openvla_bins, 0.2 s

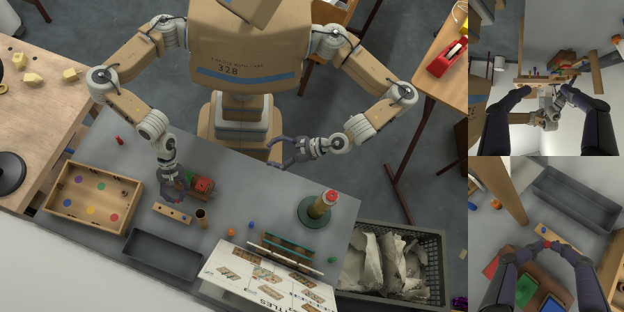R -195 148 1216, 10 81 57, -98 19 -10, 7, tips 0 -10 146, 0 13 146. L 125 -7 1206, -86 13 48, -6 93 -36, 48, tips 0 32 146, 0 -32 146. Base. Camera 2100, 2 -36 -93

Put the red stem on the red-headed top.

150 107 127 127 123 116 0 128 128 128 128 128 128 128 128 128 128 128 128 98 128 128 128 128 128 128 128 128 128
